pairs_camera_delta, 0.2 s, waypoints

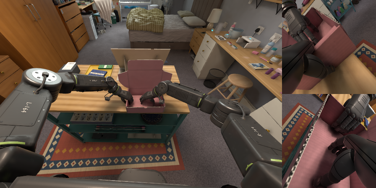R 47 68 715, 4 65 76, -97 -16 18, 72, tips 13 -4 104, 18 82 106, 4 81 105, -10 82 102, -23 82 89. L -96 66 717, 2 65 76, -100 -2 4, 4, tips 13 -38 103, 17 -54 104, 4 -54 103, -10 -54 101, -23 -62 92. Base. Camera 1402, 0 -65 -76

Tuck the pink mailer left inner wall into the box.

R: position x=+1 y=+8 z=+8 rotation rx=-1.0 ry=+1.2 rz=-1.2 grip=+8 thumb thumb_x=+0 thumb_y=+1 thumb_z=+0 index index_x=+1 index_y=+0 index_z=+0 middle middle_x=-2 middle_y=+15 middle_z=+0 ring ring_x=+0 ring_y=+0 ring_z=+0 little little_x=+0 little_y=+0 little_z=+0 | L: position x=+4 y=-4 z=-2 rotation rx=+0.0 ry=+0.5 rz=-0.5 grip=-3 thumb thumb_x=+6 thumb_y=-35 thumb_z=-26 index index_x=+0 index_y=+13 index_z=-5 middle middle_x=+0 middle_y=+4 middle_z=-2 ring ring_x=+0 ring_y=-2 ring_z=+0 little little_x=+0 little_y=+4 little_z=+0 | base forward=+0 left=+0 turn_left=+0.0
